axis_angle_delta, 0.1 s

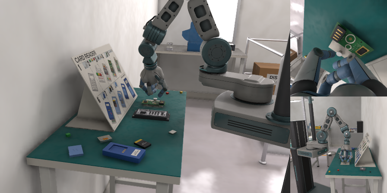R 505 -19 43, 8 -40 -91, 98 20 -1, 33, tips 0 -27 157, -10 0 139, 0 26 157, 23 0 98. Base. Camera -94 1029 429, 50 -81 -32, -84 -54 3

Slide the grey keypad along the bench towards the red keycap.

position: 3.9 -2.4 1.6; rotation: 0.98 0.19 -0.01 6.2; gripper: 3.4; index: -0.1 0.0 -0.1; middle: 0.0 0.0 0.0; ring: 0.0 0.0 0.1
base: 0.0 0.0 0.0
